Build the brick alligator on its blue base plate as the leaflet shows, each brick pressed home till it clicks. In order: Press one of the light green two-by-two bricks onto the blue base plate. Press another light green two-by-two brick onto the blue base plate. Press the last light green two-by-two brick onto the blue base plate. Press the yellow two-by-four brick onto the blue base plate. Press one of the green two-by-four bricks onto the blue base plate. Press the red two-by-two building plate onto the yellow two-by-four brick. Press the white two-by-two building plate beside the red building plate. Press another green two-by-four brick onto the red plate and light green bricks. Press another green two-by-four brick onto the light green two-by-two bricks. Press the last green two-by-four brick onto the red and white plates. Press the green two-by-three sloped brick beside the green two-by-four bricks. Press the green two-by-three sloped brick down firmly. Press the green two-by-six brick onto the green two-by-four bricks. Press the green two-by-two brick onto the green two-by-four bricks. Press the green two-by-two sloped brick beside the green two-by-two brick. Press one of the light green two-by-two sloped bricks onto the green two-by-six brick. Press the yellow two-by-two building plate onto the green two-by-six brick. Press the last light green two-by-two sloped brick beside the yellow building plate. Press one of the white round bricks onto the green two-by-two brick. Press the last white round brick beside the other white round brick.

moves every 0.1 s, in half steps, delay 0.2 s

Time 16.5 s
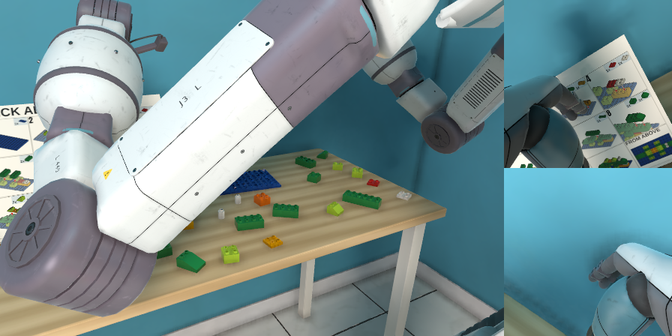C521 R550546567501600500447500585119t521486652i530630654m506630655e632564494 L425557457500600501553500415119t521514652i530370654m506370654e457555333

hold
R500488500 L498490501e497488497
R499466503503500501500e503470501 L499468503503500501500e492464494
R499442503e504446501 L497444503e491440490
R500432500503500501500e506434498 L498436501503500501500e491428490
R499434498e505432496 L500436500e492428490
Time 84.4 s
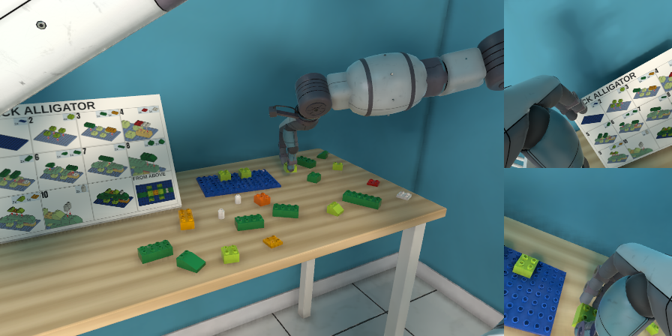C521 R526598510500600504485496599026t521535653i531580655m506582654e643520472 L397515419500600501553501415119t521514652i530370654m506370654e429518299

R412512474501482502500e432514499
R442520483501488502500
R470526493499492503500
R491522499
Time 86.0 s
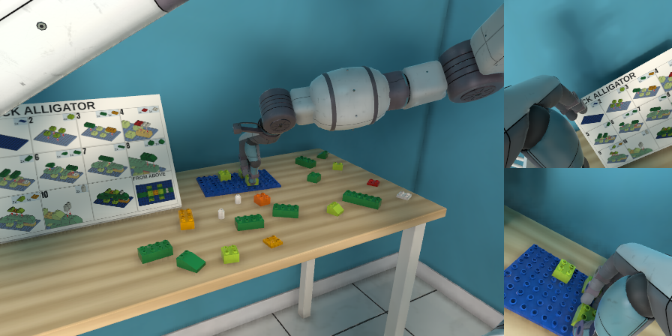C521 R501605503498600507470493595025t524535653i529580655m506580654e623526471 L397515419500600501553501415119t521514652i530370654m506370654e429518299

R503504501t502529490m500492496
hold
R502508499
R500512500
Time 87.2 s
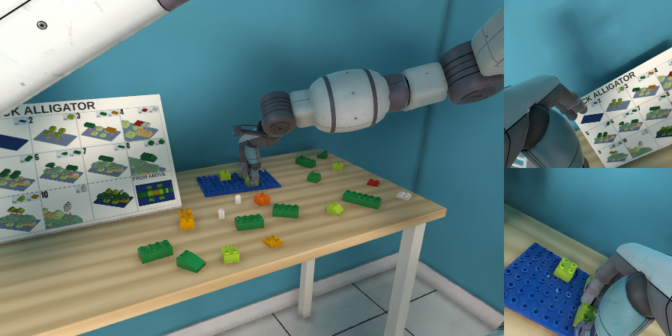C521 R501606504497600506470493595025t521535652i529580654m506581653e623527470 L397515418500600501553501415119t521514652i530370654m506370654e430518298

R502502499t501507499i500495499m500497500
R500500500500500500500t500499500i500499500m500499500
Ri500500499m500500499
R502500499t500500499i500501500m500501500
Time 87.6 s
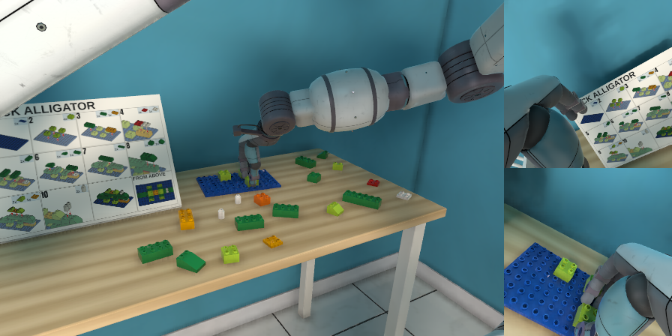C521 R501606504498600506470493595027t521534653i529581655m505582654e623527470 L397516419500600501553500415119t521514652i530370654m506370654e429518298

R502498499t500500499i500501500m500501500
R500496500t500498500i500503500m500503500
R498490501t500494501i500508500m500508500
R499472496t500491501i500509500m500509500
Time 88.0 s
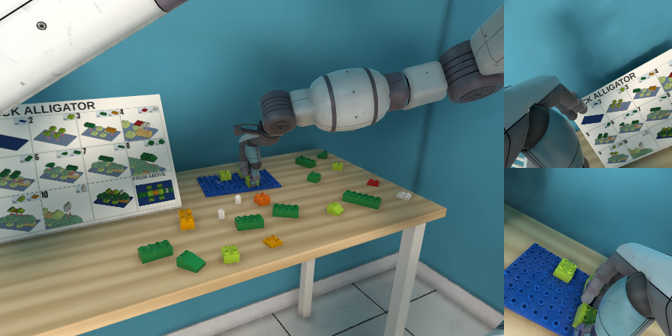C521 R501606504497600506470493595031t521532652i529583655m505583654e623527470 L397515419500600501553501415119t521514652i530370654m506370654e429518299

R499456485t500494501i501506500
R495458453500502500500e499494503
R490474419499504498500e490508495
R485486396499504498500e480520485
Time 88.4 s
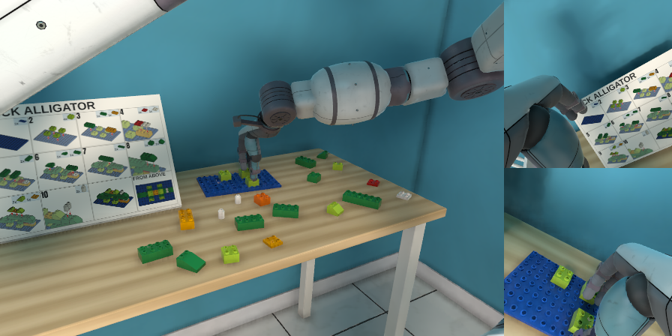C521 R500599502497600506470493595047t521524653i529591655m505592654e624525471 L397515419500600501553501415119t521514652i530370654m506370654e429518299

R485492389499504498500e475528481
R484492387499504498500e470530478
R485498385497504499500e466534473
R484498387497504499500e461534471
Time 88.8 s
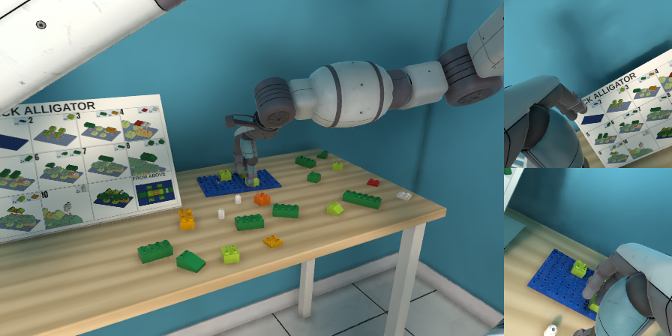C521 R498595481497600507473493596048t521524653i530592655m505593654e621528469 L397515419500600501553501415119t521514652i530370654m506370654e429518299

R485498389497504499500e458532468
R484502387499504498500e455536464
R484502387499504498500e452536463
R485504389499504498500e451538459
